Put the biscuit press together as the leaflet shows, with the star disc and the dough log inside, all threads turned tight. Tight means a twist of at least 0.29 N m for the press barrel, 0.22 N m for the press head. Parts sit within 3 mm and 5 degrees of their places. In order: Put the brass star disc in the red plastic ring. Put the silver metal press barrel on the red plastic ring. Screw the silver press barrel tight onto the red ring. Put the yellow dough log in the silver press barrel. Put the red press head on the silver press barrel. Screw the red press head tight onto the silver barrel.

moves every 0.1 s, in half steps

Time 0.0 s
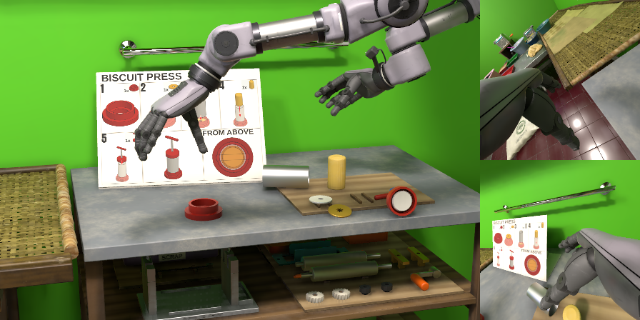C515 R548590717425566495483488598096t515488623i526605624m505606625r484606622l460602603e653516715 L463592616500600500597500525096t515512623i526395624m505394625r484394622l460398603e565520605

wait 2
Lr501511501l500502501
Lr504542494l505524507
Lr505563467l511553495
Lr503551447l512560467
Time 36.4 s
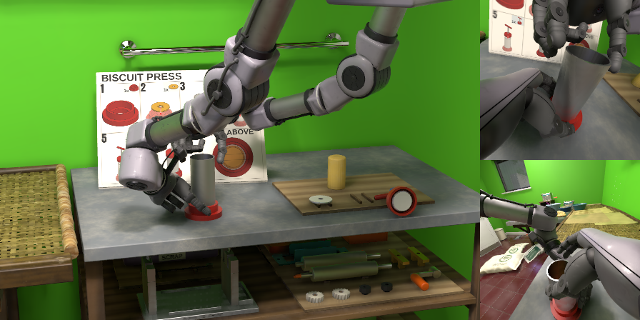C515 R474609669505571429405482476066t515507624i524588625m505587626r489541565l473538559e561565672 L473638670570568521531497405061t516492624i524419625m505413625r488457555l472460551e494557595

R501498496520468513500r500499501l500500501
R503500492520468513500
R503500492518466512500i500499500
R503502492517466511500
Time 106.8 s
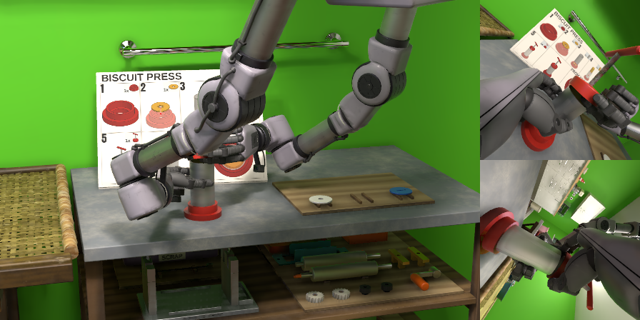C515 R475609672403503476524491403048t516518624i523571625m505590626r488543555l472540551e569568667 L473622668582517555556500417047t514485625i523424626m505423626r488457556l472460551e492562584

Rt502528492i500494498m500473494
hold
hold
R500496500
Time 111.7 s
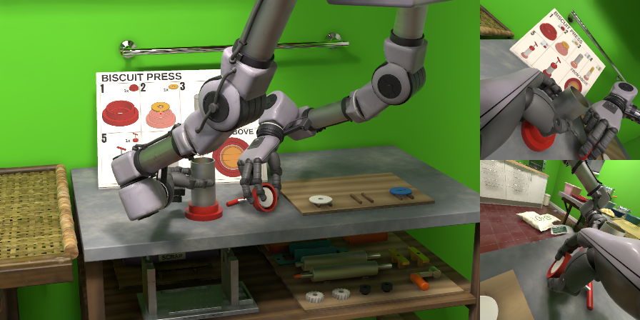C515 R510633675513594469435485425047t516518624i523569624m505590626r488543555l472540551e580568672 L473622668582517555556500417047t515486625i523424626m505424626r488457556l472460551e493562583

hold
Rt501522495m500479496
Rt500507499i500499500m500493499
Rt500499500i500501500m500500501
Rm500501500
Ri500501500
Rt500499500i500502500m500500499
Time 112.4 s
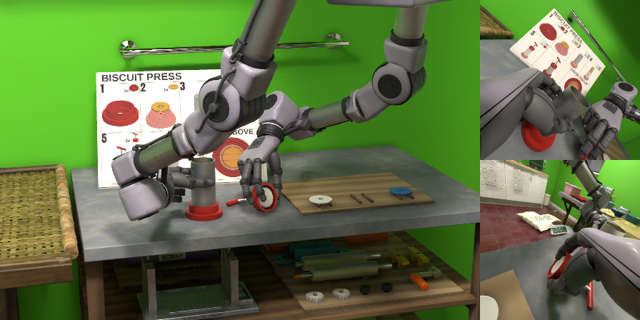C515 R510634675513594469435485425051t516516624i523570624m505592626r488543555l472540551e580568672 L473622668582517555556501417047t515486625i523424626m505424626r488457556l472460551e492562583

Rt500497500i500504500m500502500
Rt500492500i501511501m500506500r500499503l500499502
Rt500488500i502520501m500511500r500499505l500499504
Rt499488500i502520501m500511499r500499505l500499504
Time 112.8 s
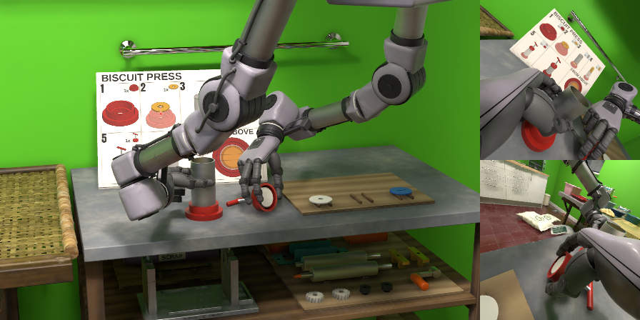C515 R510634675513594469435485425072t516506624i524586625m505601626r488542559l472539554e580568672 L473622668582517555556501417047t515486625i523424626m505424626r488457556l472460551e492562583

Rt499490500i501514500m500508499r500499505l500499505
Ri501505500r500499505l500499504
Rm500501500r500499504l500499504
Rm500499500r500499503l500499502
Rm500498500
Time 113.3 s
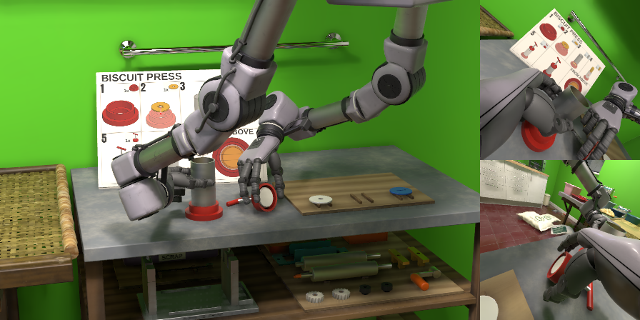C515 R510634675513594469435485425086t515498624i525595625m505605625r489540565l473538559e580568672 L473622668582517555556500417047t516486625i523424626m505424626r488457556l472460551e492562583

Rm500497500 Lt505453483m500526490
Rm500497500
Rt500501500i500499500m500499500
R497500501496500492500m500496500
R494500501492502483500m500495500
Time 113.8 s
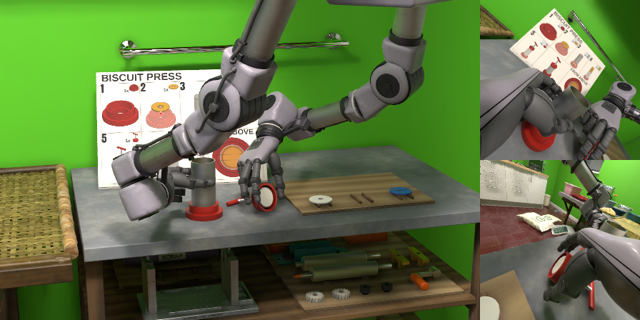C515 R510634674516593467435486426083t515499624i525594625m505601625r489540566l473538559e579568672 L473622668582517555556500417047t515486625i523425626m505424625r488457556l472460551e493562583

R489500502488502475500m500495500
R490502501485502468500m500495500
R487502501485500468500m500496500
R489502502485500468500
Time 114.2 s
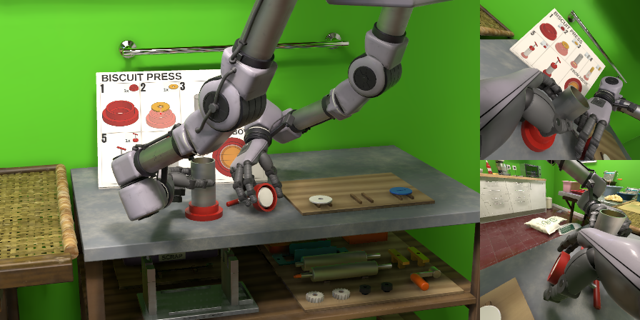C515 R508634674535584458432492427080t515499624i525594625m505595625r489540566l473538559e568565677 L473622668582517555556500417047t515486625i523425626m505424625r488457556l472460551e493562583

R492502502486502471500
R492502502487502472500
R493502500491502477500
R493500500492500483500
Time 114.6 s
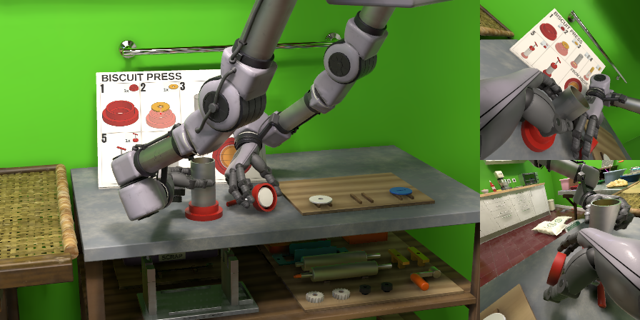C515 R507634674549572450430499429080t515499624i525594625m505594625r489540566l473538559e555559683 L473622668582517555556500417047t515486625i523425626m505424625r488457556l472460551e493562583

hold
R499500502
hold
hold
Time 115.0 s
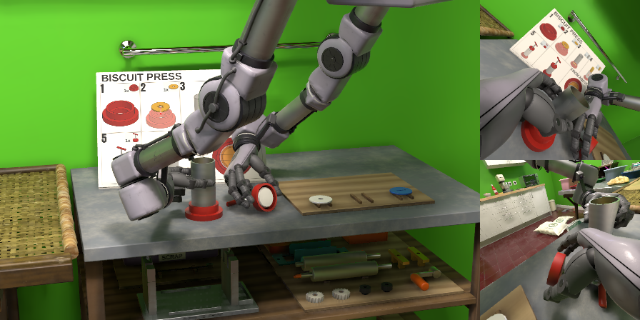C515 R507634674551570450430499429080t515499624i525594625m505594625r489540566l473538559e552557685 L473622668582517555556500417047t515486625i523425626m505424625r488457556l472460551e493562583

hold
hold
Rt500501500i500499500
Rt500504500i500495500m500496500
Rt500508500i499492500m500493500
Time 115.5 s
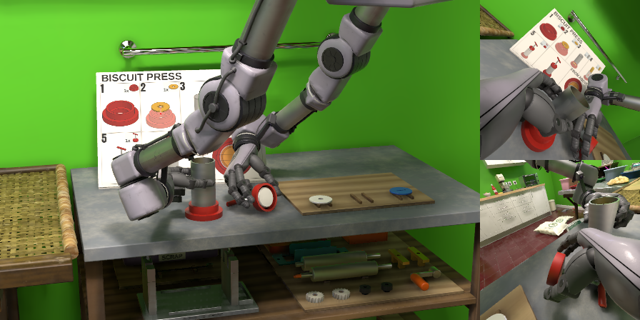C515 R507634674551570450430499429075t515502624i525591625m505592625r489540566l473538559e552557685 L473622668582517555556500417047t515486625i523425626m505424625r488457556l472460551e493562583

R499500502t500510500i499490500m500490500
Rt500511500i499490500m500489500
Rt500511500i499489500m500489500
Rt500501500i500499500m500499500
Rt501515499i500494500m500495499r500500499l500500499
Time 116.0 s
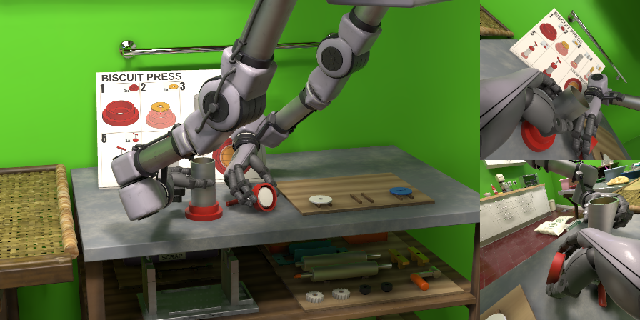C515 R507634674551570450430499429061t514507624i524583625m505583626r489540566l473538559e552556685 L473622668582517555556500417047t515486625i523425626m505424625r488457556l472460551e493562583

Rt502529496i499488499m500490497r500500497l500500497
Rt503537493i499483498m500484496
Ri499482498r500500497
Rt504536492i498480497m500482496r500500497l500500498
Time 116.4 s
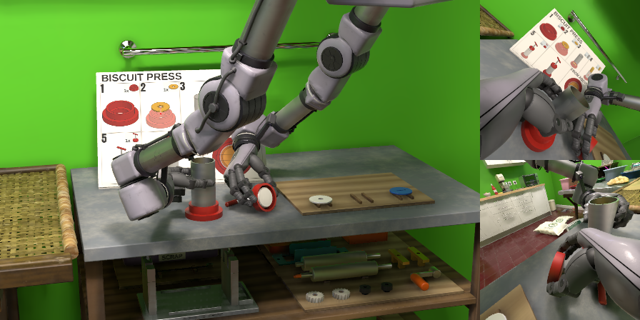C515 R507634674551570450430499429058t514510624i524583625m505583625r489540562l473538556e552556685 L473622668582517555556500417047t515486625i523425626m505424625r488457556l472460551e493562583

Rl500500498
Rr500500497l500500498
Rl500501498
Rr500501497l500501498
hold
Rr500501498l500501498
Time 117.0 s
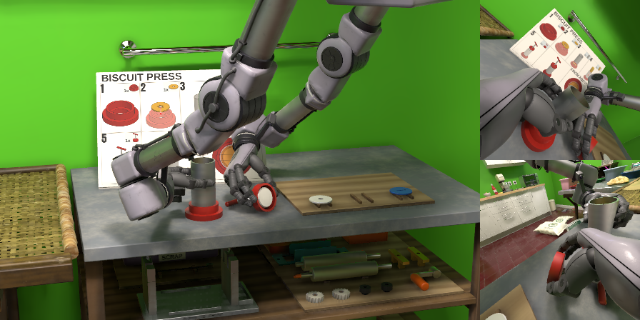C515 R507634675551570450430499429058t514510624i524583625m505583625r488541557l473539553e552556685 L473622668582517555556500417047t515486625i523425626m505424625r488457556l472460551e493562583

R500496500
R500488500
R500476500r500501499l500501499
R500466500
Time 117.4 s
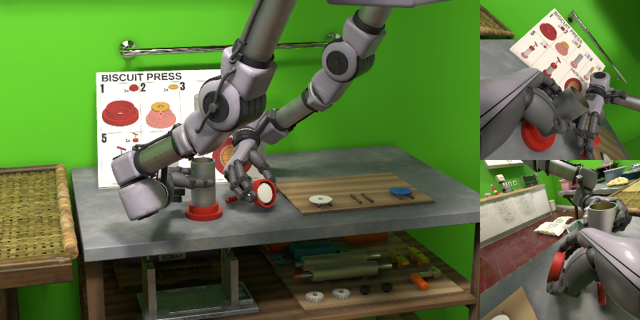C515 R507630674551570450430499429058t514510624i524583625m505583625r488542556l472540551e554558683 L473622668582517555556500417047t515486625i523425626m505424625r488457556l472460551e493562583

R495464504499494509500
R487470506499488523500
R478476507501484532500
R478480507501484534500
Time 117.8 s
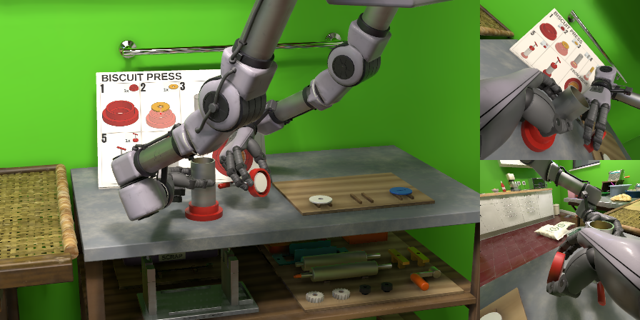C515 R504625676542578454437489423058t514510624i524583625m505583625r488543556l472540551e557560682 L473622668582517555556500417046t515486625i523425626m505424625r488457556l472460551e493562583

R478478507501482534500
R478478507503484535500
R478480504503484535500
R479480506504484537500
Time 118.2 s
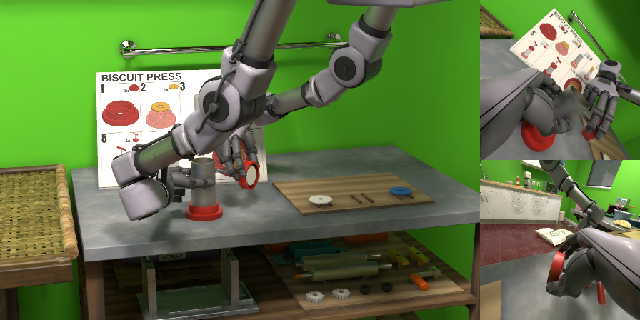C515 R499621677526588460452476416058t514510624i524583625m505583625r488543556l472540551e558561681 L473622668582517555556500417047t515486625i523425626m505424625r488457556l472460551e493562583

R479480506504486534500
R481482507503486535500
R481484507503486535500
R483486508503484535500
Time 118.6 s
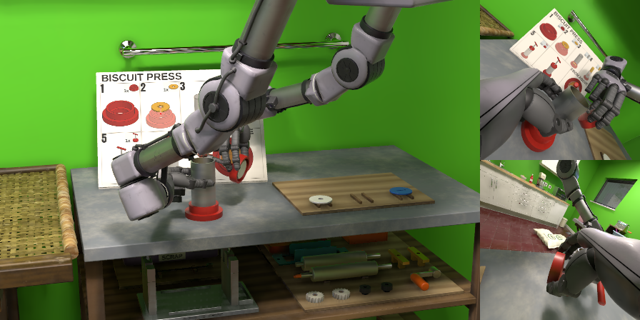C515 R494617679506593465468468411058t514510624i524583625m505583625r488543556l472540551e559561680 L473622668582517555556500417047t515486625i523425626m505424625r488457556l472460551e492562583

R484488506503484535500
R486490507503482535500
R488490507504482534500
R488486507504482534500
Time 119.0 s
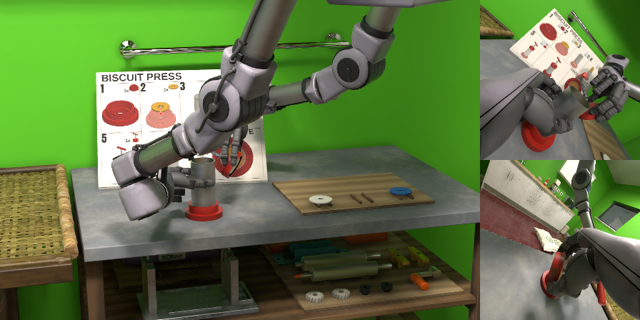C515 R490615680487593466489465407058t514510624i524583625m505583625r488543556l472540551e560561680 L473622668582517555556500417047t515486625i523425626m505424625r488457556l472460551e493562583

R494482506506482535500
R499478504506484535500
R503474502506484535500
R506472499506486535500
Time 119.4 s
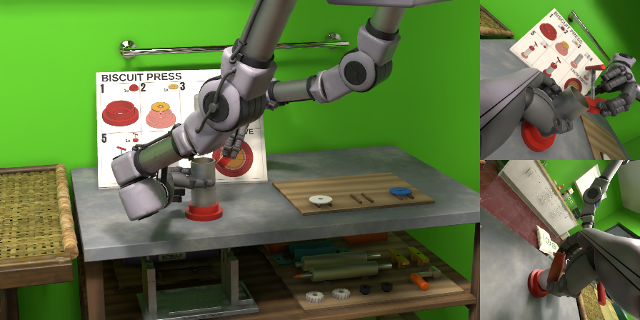C515 R489610681467589468509469405058t514510624i524583625m505583625r488543556l472540551e563563680 L473622668582517555556500417047t515486625i523425626m505424625r488457556l472460551e492562583

R506470494507486536500
R506472492508486534500
R502474487510486535500
R494480484509488537500
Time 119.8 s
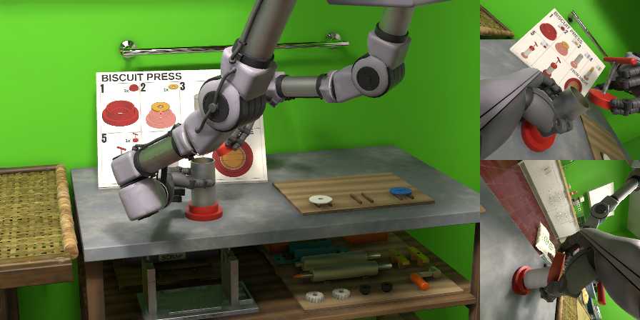C515 R489604679449580470525480405058t514510624i524583625m505583625r488543556l472540551e570565677 L473622668582517555556500417047t515486625i523425626m505424625r488457556l472460551e492562583

R487488479507488536500
R477494477504490537500
R471498476503490538500
R466502475502490537500
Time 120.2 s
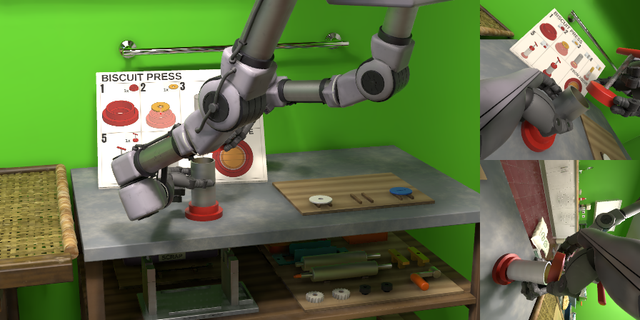C515 R484602674431565468536492407058t514510624i524583625m505583625r488543556l472540551e572567673 L473622668582517555556500417047t515486625i523425626m505424625r488457556l472460551e492562583

R463504473501490539500
R458506472501492539500
R468514479500494529500
R483522489500498514500
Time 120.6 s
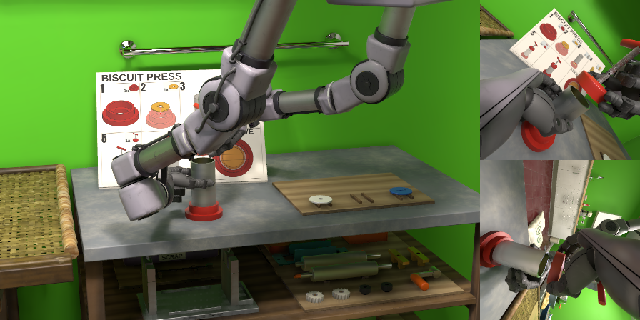C515 R476604669420548464542501409058t514510624i524583625m505583625r488543556l472540551e568567669 L473622668582517555556500417047t515486625i523425626m505424625r488457556l472460551e493562583

R496522499
R500512500t505536492
R500502500500500500500
hold
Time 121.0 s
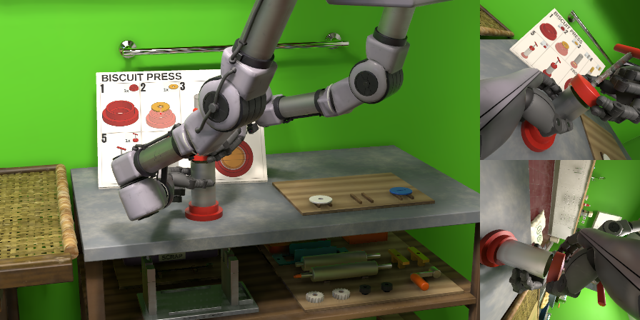C515 R476606669420547464542501409058t516510624i524583625m505583625r488543556l472540551e568567669 L473622668582517555556500417047t515486625i523425626m505424625r488457556l472460551e493562583

hold
R503500499508500503500
R505500496516500508500
R506504494519500511500
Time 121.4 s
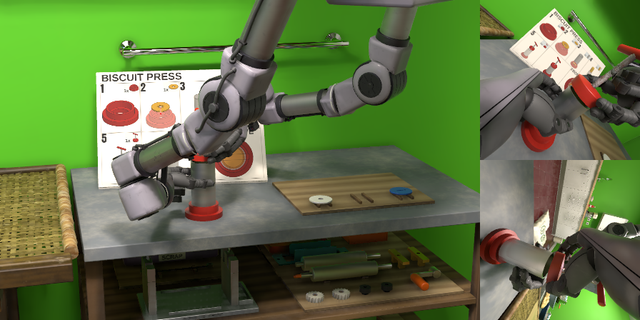C515 R476606669418547467541509409058t516510625i524583625m505583625r488543556l472540551e569568668 L473622668582517555556500417047t515486625i523425626m505424625r488457556l472460551e493562583

R503510495516500508500
R499510502508500506500
R498506506
R497502508
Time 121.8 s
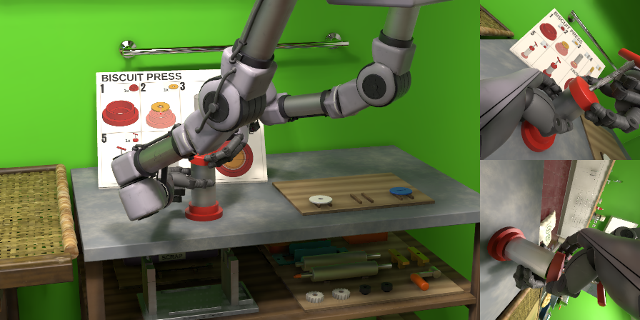C515 R476608669416546470541516410058t516510625i524583625m505583625r488543556l472540551e571568666 L473622668582517555556500417046t515486625i523425626m505424625r488457556l472460551e493562583

R497502505t502536492
R497502505495500497500
R498504506487500494500
R498504506482500491500
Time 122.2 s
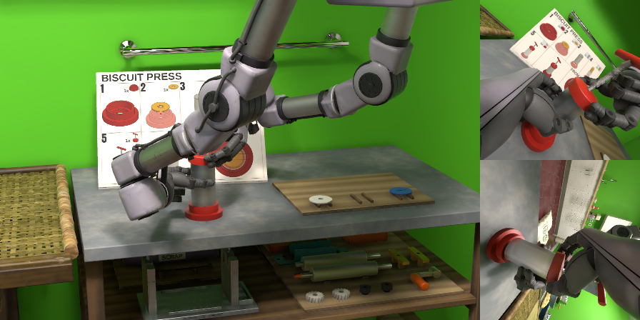C515 R476608670418546466542509409058t515510624i524583625m505583625r488543556l472540551e570568668 L473622669582517555556500417046t515486625i523425626m505424625r488457556l472460551e492562584

R498504503479500491500
R499506502484502492500
R500504500491506496500
R502504497498514499500
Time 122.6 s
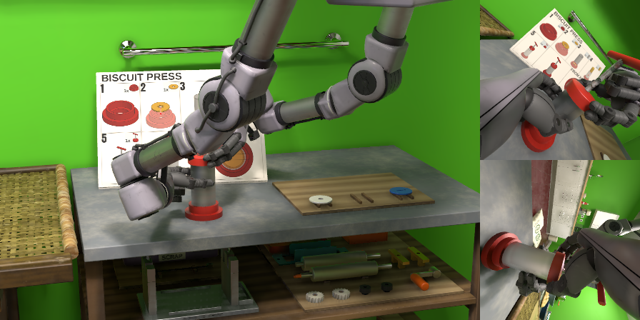C515 R476609670419546464539498408058t515511624i524583625m505583625r488543556l472540551e567567670 L473622669582517555556500417046t515486625i523425626m505424625r488457556l472460551e493562583

R502504494502526501500
R502504494501534498500
R502502494501538498500
R503502495500530500500
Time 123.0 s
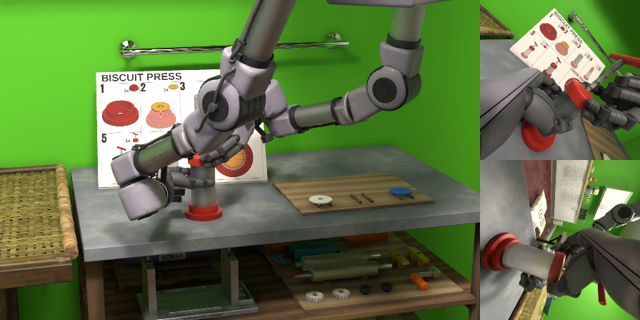C515 R476610669413547484517498401058t514510624i524583625m505583625r488543556l472540551e576570663 L473622668582517555556500417047t515486625i523425626m505424625r488457556l472460551e492562584

hold
hold
hold
R500502500502502501500t503526496i499486499m500487498
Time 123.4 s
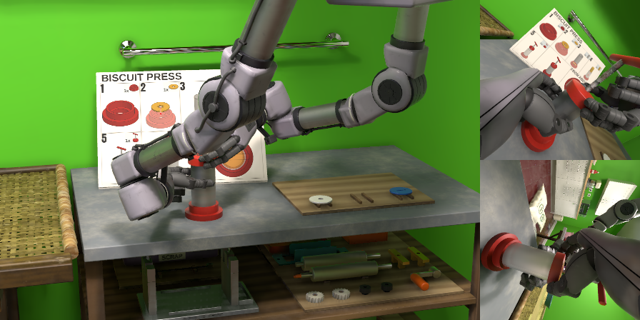C515 R476610669412546487514498401058t514510624i524583625m505583625r488543556l472540551e578570660 L473622668582517555556500417047t515486625i523425626m505424625r488457556l472460551e492562583

R500502500502504501500t501508500i500496500m500496500
R500500500t500499500i500501500m500501500
R502498501501502498500
R515492503501498498500i500501500
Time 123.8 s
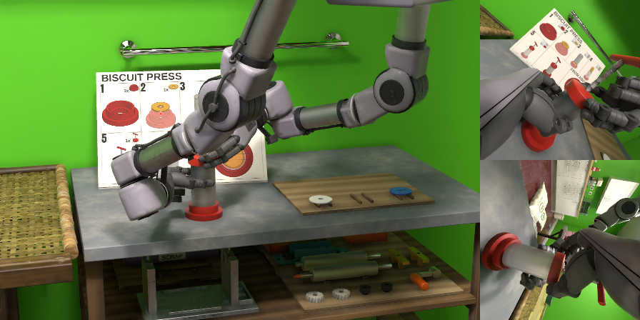C515 R476609669412547489512499401062t514508624i524585625m505585626r488543556l472540551e579570660 L473622668582517555556500417046t515486625i523425626m505424625r488457556l472460551e492562584

R533482501501492496500t500499500m500501500
R552470494502482487500t500497500i500503500m500503500
R558456481503474481500t500493500i501506500m500507500r500499503l500499503
R550442464501470477500t501492500i501509500m500509500r500499505l501498505
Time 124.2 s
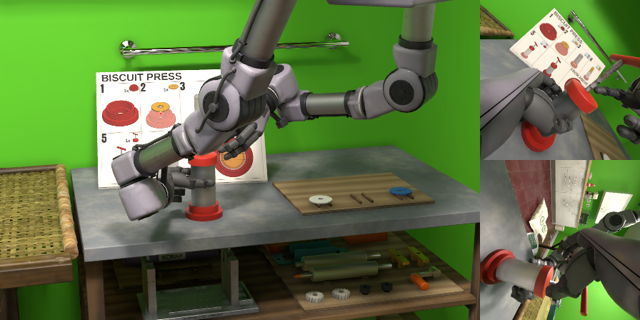C515 R487603666420555478525499403071t514504624i524589625m505590625r488542557l472539552e584570662 L473622668582517555556500417047t515486625i523425626m505424625r488457556l472460551e492562583

R536430449501470477500t501492500i501510500m500509500r500499506l501498506
R526414450503474481500i501506500r500499506l500499505
R517412461507480486500t500498500i500501500m500501500r500499505l500500504
R486432471511486488500i500498500l500500502
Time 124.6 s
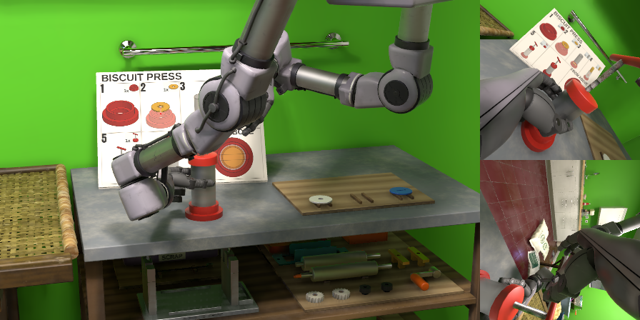C515 R493586657431566469540499408084t515498624i525596626m505596626r489540564l473538559e581571660 L473622668582517555556500417047t515486625i523425626m505424625r488457556l472460551e492562583

R454464479513492487500r500499502
R458502487508496491500
R484526494r500500501
R501526498
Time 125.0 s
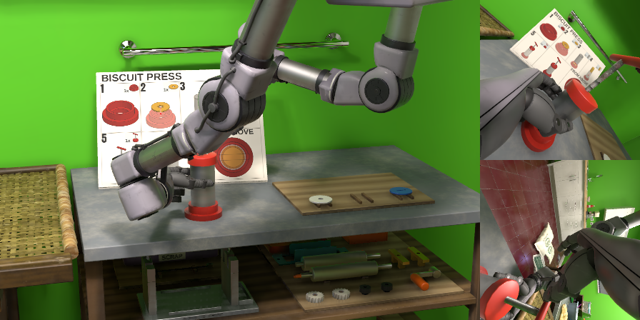C515 R487587655436571471542501409082t515498624i525595626m505596626r489540566l473538559e571570657 L473622668582517555556500417047t515486625i523425626m505424625r488457556l472460551e493562583

R502512501
hold
hold
R493498493
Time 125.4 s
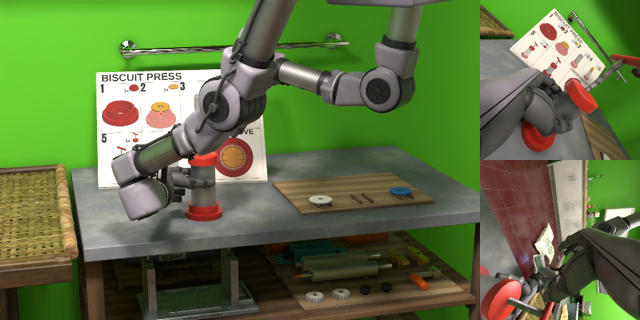C515 R487588655436571471542501409082t515498624i525595626m505596626r489540566l473538559e572570657 L473622668582517555556500417047t515486625i523425626m505424625r488457556l472460551e493562583

R483496486
R473496482
R467498488
R463500495t499501500
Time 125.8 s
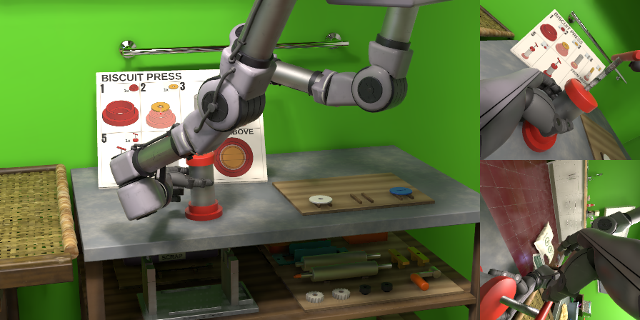C515 R481588652436571471542501409082t517498625i525595626m505596626r489540566l473538559e567569654 L472622668582517555556500417046t515486625i523425626m505424625r488457556l472460551e492562583

R462500506
R467500517
R473500526t497498500
R485500533t497497499 L503502499
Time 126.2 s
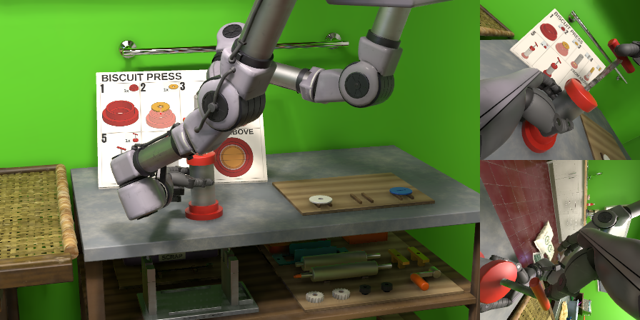C515 R474588655436571471542501409078t515502625i525595626m505596626r489540566l473538559e561568657 L472622669582517555556500417046t516486625i523424626m505424625r488457556l472460551e492562584

R493500539
R505502539t500494499
R516504534t501493499 Lt503453483
R526504527t502493499
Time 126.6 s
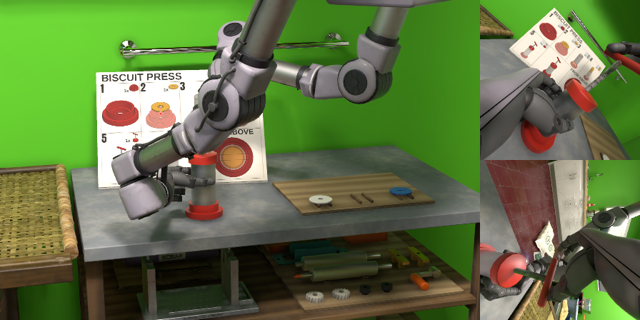C515 R476588663435570471542501409080t512500624i525595626m505596626r489540566l473538559e561567664 L473622669582517555556500417047t516486625i523424626m505424625r488457556l472460551e492561584

R533502519t503494499
R538502508t504495499
R540504498t505497500
R538504487t505499500
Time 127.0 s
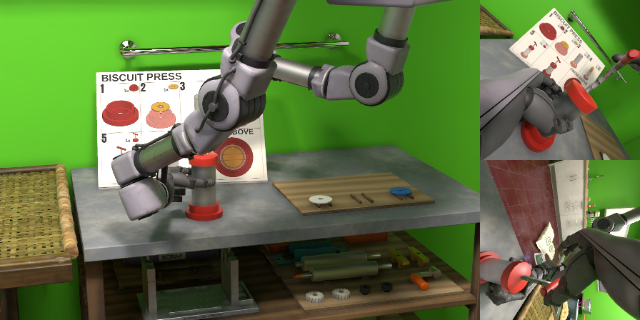C515 R483588664435571471542501409087t513493623i525595626m505596626r489540566l473538559e567568665 L473622668582517555555500417047t515487625i523425626m505425625r488457556l472460551e492562584

R532502478t505501501
R523502469t505503501
R514502464t504505501
R502502461t503507501
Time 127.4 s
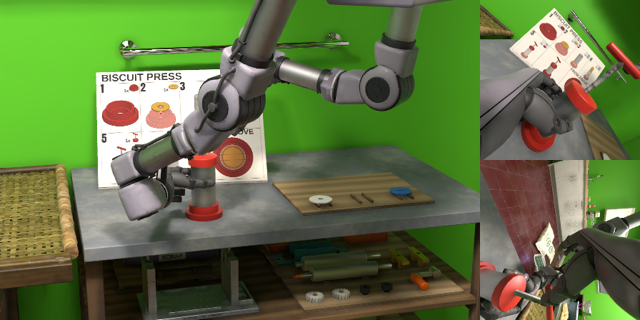C515 R487588658435571471542501409088t517493623i525595626m505596626r489540566l473538559e572570660 L473622668582517555556500417047t515487625i523425626m505425625r488457556l472460551e492561584

R489502462t502508501
R478502468t500508501
R471500476t499507501
R464498488t497506501
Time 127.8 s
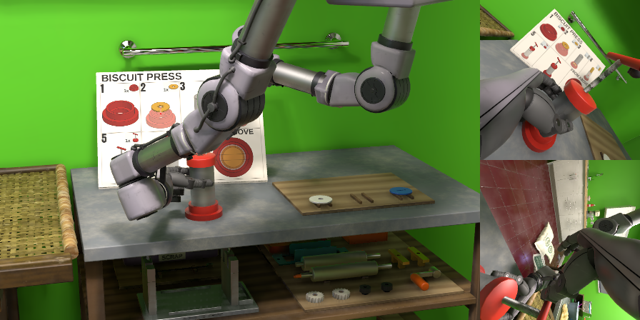C515 R482588652436571471542501409081t520499624i525595626m505596626r489540566l473538559e568570654 L472622668582517555556500417046t515487625i523425626m505425625r488457556l472460551e492561583

R462498496t496505501
R463500509t495502501
R468500519t494500500
R477500531t495497500
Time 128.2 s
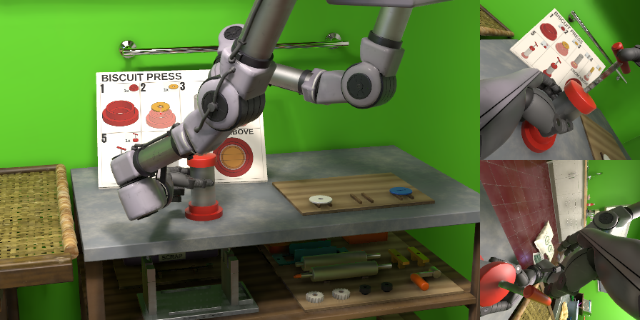C515 R475588654436571471542501409075t515505626i525595626m505596626r489540566l473538559e562568656 L473622669582517555556500417046t515487625i523425626m505425625r488457556l472460551e492561584

R486500536t496495499
R496500538t498493499
R506502538t500492499
R519502532t502492499
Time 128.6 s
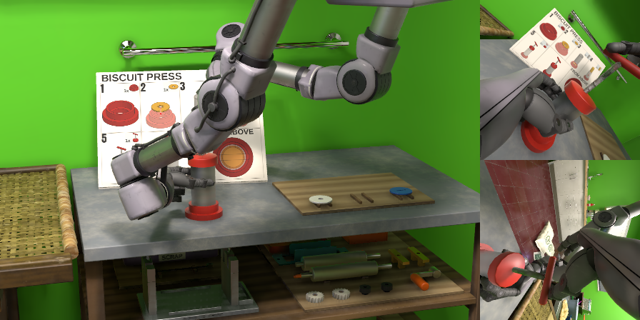C515 R475588662435570471542501409078t511502625i525595626m505596626r489540566l473538559e560567663 L473622669582517555556500417046t515487625i523425626m505425625r488457556l472460551e492561584

R528504526t503492499
R535504516t504493498
R539502507
R538502494t505497499
